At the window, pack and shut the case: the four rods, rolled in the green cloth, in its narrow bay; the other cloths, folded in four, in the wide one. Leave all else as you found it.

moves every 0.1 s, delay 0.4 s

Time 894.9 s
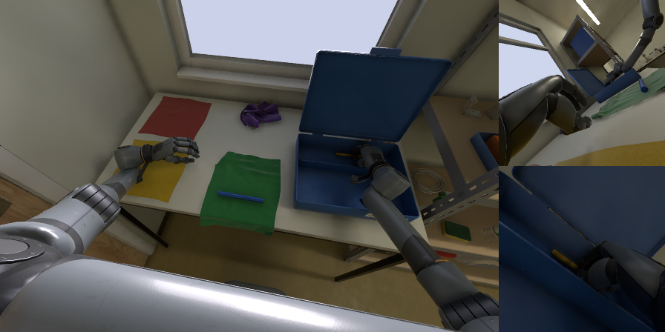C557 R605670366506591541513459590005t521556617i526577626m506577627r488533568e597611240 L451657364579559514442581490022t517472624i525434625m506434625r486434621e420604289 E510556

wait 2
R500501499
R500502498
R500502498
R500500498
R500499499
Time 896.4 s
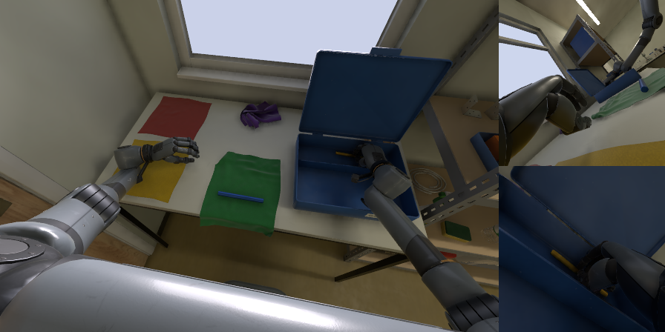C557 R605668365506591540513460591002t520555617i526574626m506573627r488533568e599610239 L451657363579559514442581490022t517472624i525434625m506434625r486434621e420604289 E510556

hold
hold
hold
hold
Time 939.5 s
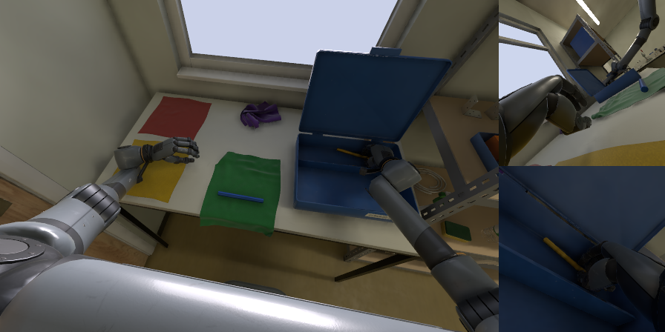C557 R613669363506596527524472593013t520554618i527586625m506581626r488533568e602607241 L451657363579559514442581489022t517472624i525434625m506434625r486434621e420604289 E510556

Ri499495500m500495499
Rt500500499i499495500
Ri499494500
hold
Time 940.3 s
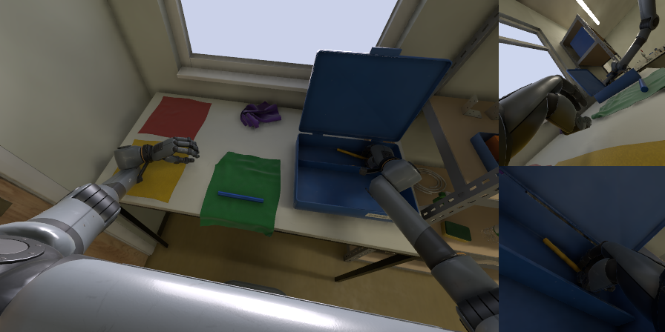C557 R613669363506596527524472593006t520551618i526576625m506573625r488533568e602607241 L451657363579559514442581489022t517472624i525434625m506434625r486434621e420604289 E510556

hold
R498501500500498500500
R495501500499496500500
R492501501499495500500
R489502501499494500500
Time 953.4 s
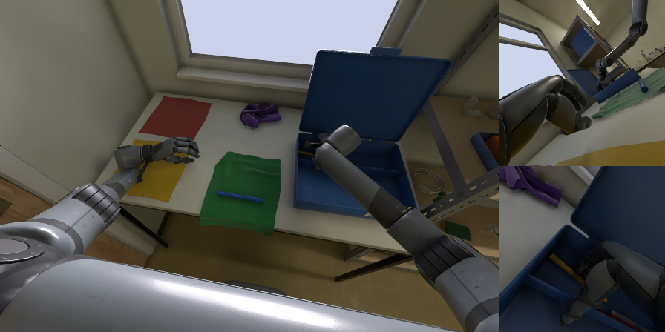C557 R568666369499600496521504598066t518480619i525563625m506562625r488533568e592605262 L451657363579559514442581490022t517472624i525434625m506434625r486434621e420604289 E510556

R499500496500498500500t501497499
R500500496500498500500
R500500495500498500500t501499500
R500500495500498500500t501499500
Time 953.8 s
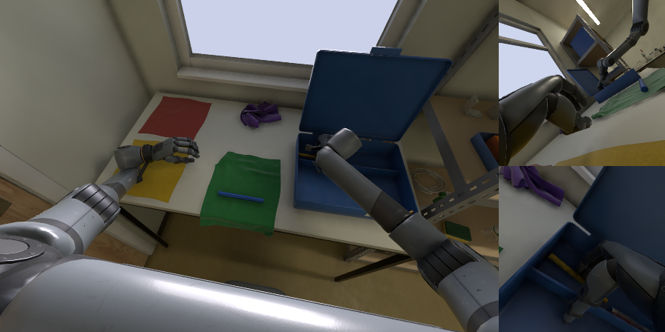C557 R568667367499600497518503598063t516482620i525563625m506562625r488533568e593606260 L451657363579559514442581489022t517472624i525434625m506434625r486434621e420604289 E510556

R499500495500498500500
R499500495500498500500
R499500495500498500500
R499500496500498500500
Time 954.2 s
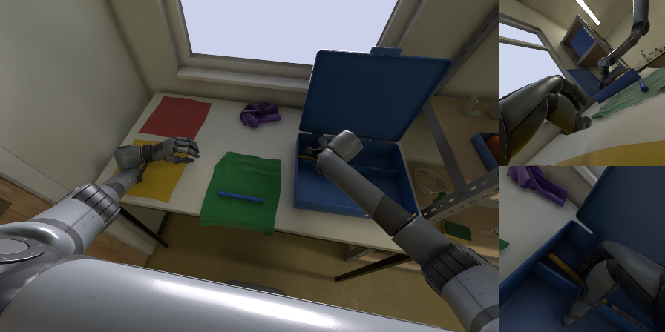C557 R568667365500600497515503599066t517480619i525563625m506562625r488533568e595606258 L451657363579559514442581489022t517472624i525434625m506434625r486434621e420604289 E510556

R499500496500498500500
R500500496
R500500496500499500500
R500500497500499500500
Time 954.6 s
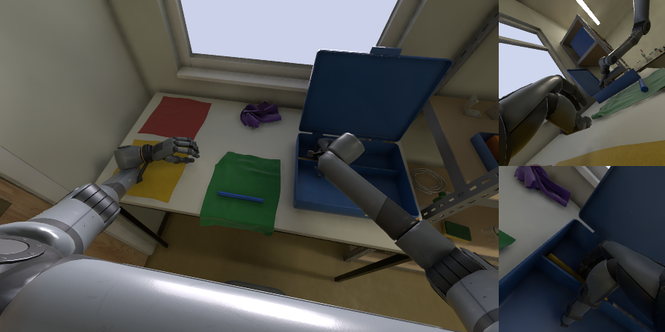C557 R567667363500600497512503599066t518479619i525563625m506562625r488533568e596606256 L451657363579559514442581489022t517472624i525434625m506434625r486434621e420604289 E510556

R499500498500499500500
hold
hold
R500499500m500499499
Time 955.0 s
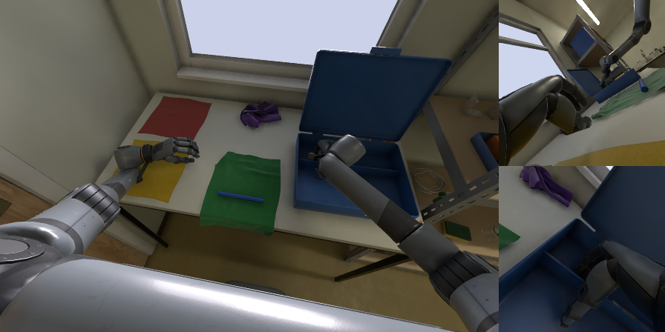C557 R567667362500600497510503599067t518479619i525563625m506562625r488533568e597606255 L451657363579559514442581489022t517472624i525434625m506434625r486434621e420604289 E510556

R500498500
R500496501m500498498
R501494502m500498499
R501492502m500499500
R501493501m500501501
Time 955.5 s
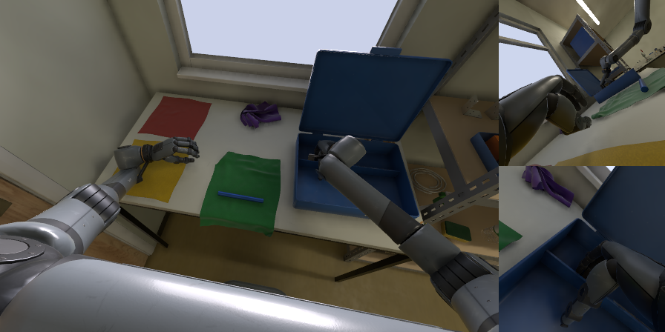C557 R567667361500600497509503600067t518479619i525563625m506562625r488533568e597606255 L451657363579559514442581489022t517472624i525434625m506434625r486434621e420604289 E510556

R500495501
hold
hold
hold
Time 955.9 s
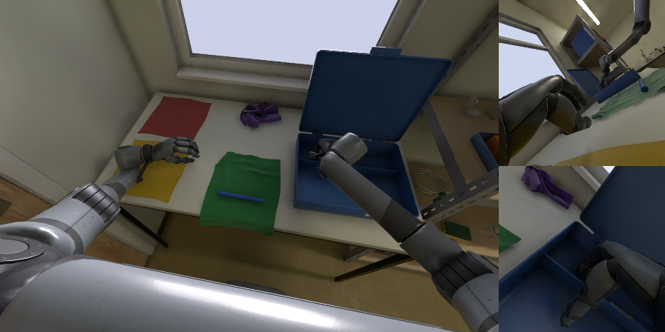C557 R567664362500600497509503600066t518479619i525563625m506560623r488533568e597605255 L451657363579559514442581489022t517472624i525434625m506434625r486434621e420604289 E510556

Rt499504502i499493498m500493497
hold
Ri499493498
Ri499493498m500494497
Ri499493497m500494496
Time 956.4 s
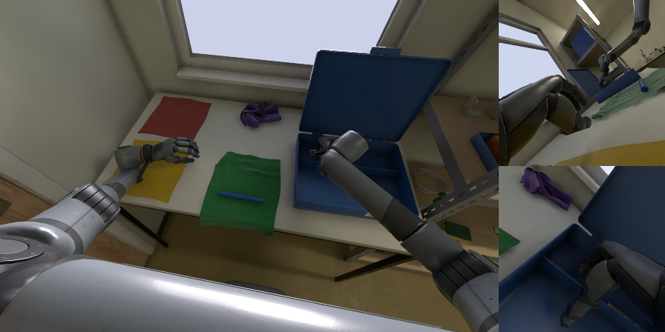C557 R567663362500600497509503600066t518479619i525563625m506561624r488533568e598605255 L451657363579559514442581489022t517472624i525434625m506434625r486434621e420604289 E510556

Ri499493497m500494496
Ri499494497m500494496
Ri500494497m500494496
Rm500495496
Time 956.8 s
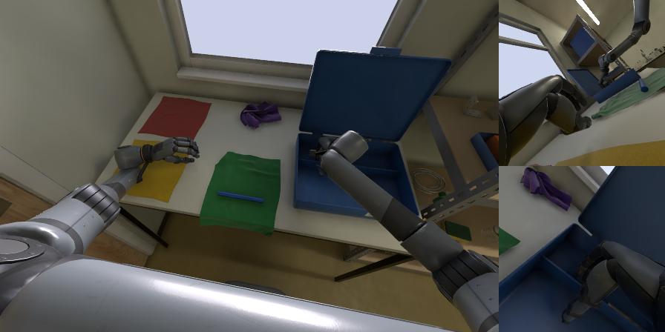C557 R567663362500600497509503600053t517483620i524553622m506553620r488533568e598605255 L451657363579559514442581489022t517472624i525434625m506434625r486434621e420604289 E510556

Ri500497498m500497497
Ri500498498m500498497
hold
hold
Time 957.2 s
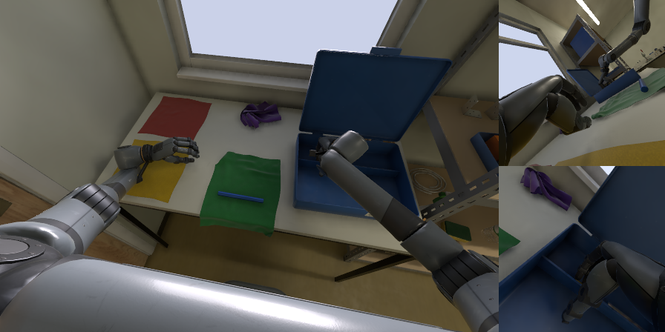C557 R567663362500600497509503600045t517483620i523545618m506545615r488533568e598605255 L451657363579559514442581489022t517472624i525434625m506434625r486434621e420604289 E510556

R500500501498500500500i500499499
R500500501497500500500i500499498
R500501502495500501500i500499498
R501501503494500501500i500499499
R501501504493500501500
R500501504492500501500
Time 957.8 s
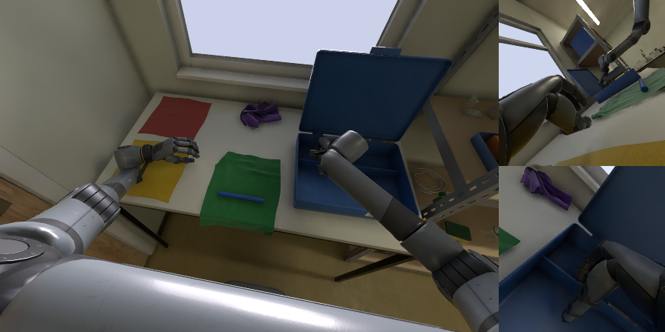C557 R567663362500600496509504599042t517483620i523542615m506542611r488533568e598605256 L451657363579559514442581490022t517472624i525434625m506434625r486434621e420604289 E510556

R500501504491500501500
R500501504491500501500
R500502504491501501500
R500502504492501500500
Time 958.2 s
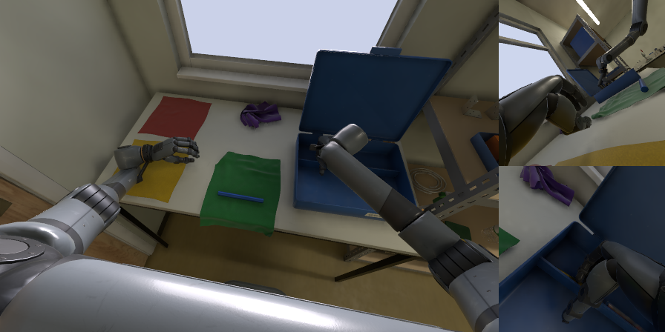C557 R567664363499599488509512599042t517483620i523541614m506542611r488533568e596603260 L451657363579559514442581489022t517472624i525434625m506434625r486434621e420604289 E510556

R501501504492500500500
R500501504492500501500
R500501503492500501500
R500501503493500501500
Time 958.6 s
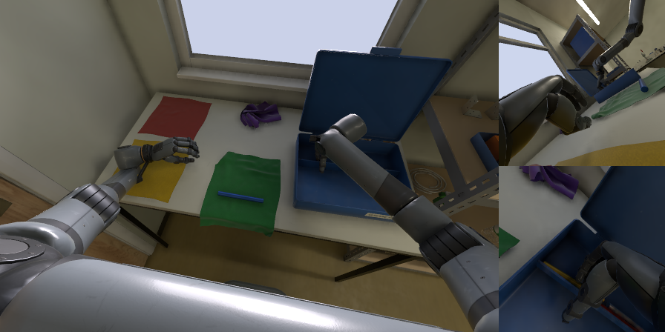C557 R567664364497597474510526596042t517483620i523541614m506542611r488533568e593600267 L451657363579559514442580489022t517472624i525434625m506434625r486434621e420604289 E510556

R500501502495500500500
R500500501497500500500
hold
hold
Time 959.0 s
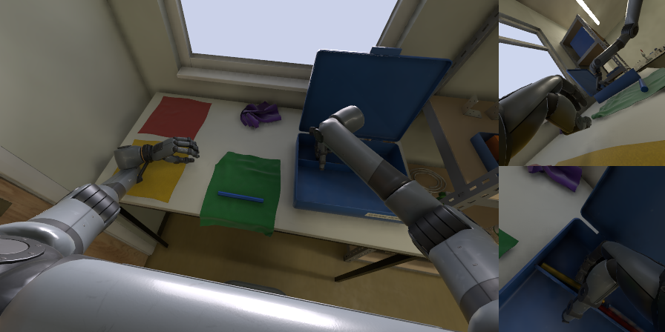C557 R567665366496593463509537592042t517483620i523541614m506542611r488533568e589597274 L451657363579559514442580489022t517472624i525434625m506434625r486434621e420604289 E510556

hold
hold
hold
hold
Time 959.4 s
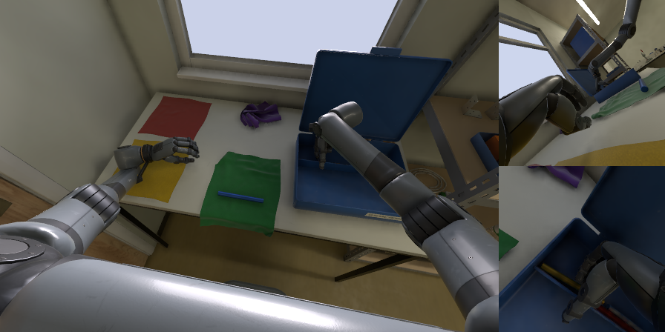C557 R567665366496591458509542590042t517483620i523541614m506542611r488533568e587596277 L451657363579559514442581489022t517472624i525434625m506434625r486434621e420604289 E510556

R500500500
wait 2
R500500500
R500501500
hold
R500502500499501500500
R500503500
R500504500
R500504500
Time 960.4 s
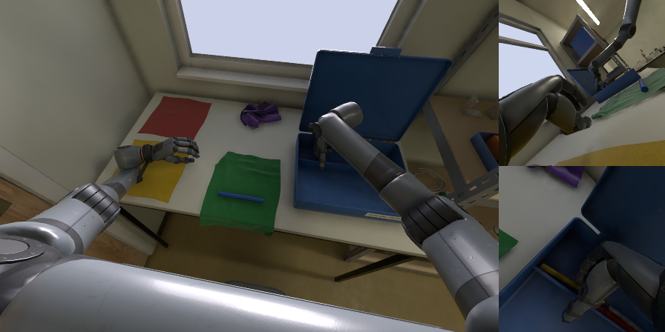C557 R567665366496591458509542590042t517483620i523541614m506542611r488533568e587596277 L451657363579559514442581489022t517472624i525434625m506434625r486434621e420604289 E510556

R500504500
R500504500
R500504500500501500500
R500504500
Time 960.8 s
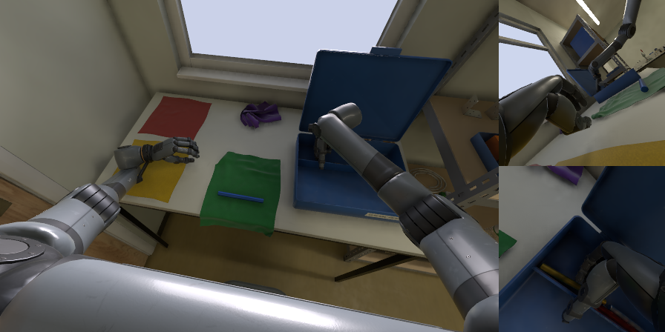C557 R568667366495590457510543590042t517483620i523541614m506542611r488533568e586596278 L451657363579559514442581489022t517472624i525434625m506434625r486434621e420604289 E510556

R500505500
R500504500
R500504499
R500500499t501501500m500502501
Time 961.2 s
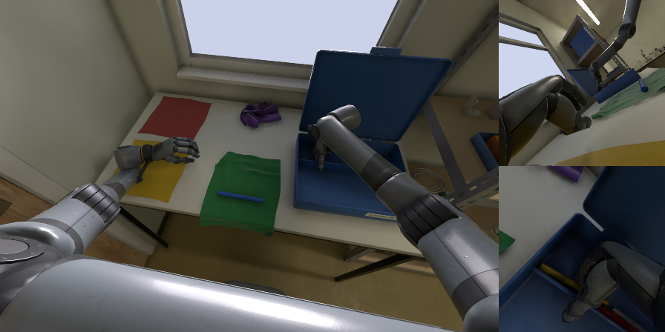C557 R567669366495590457511543590042t517483620i523541614m506542611r488533568e585596278 L451657363579559514442581489022t517472624i525434625m506434625r486434621e420604289 E510556

Rt501502501m500503503
Rm500503504
Rm500503503
Rt499500500
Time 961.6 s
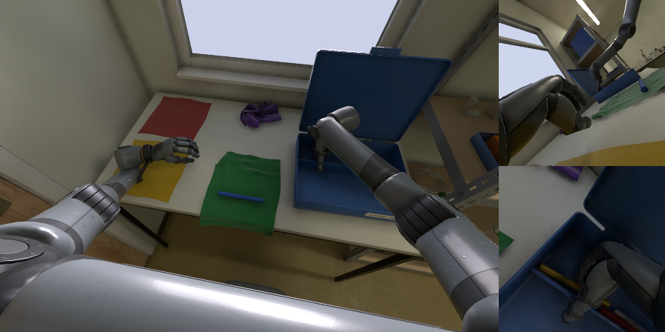C557 R567670367495590458511543590042t517483620i523541614m506541610r488533568e584596279 L451657364579559514442581490022t517472624i525434625m506434625r486434621e420604289 E510556

Rm500503501
Rm500502500
Rm500502500
R500501499t500502501m500502500
R500500498
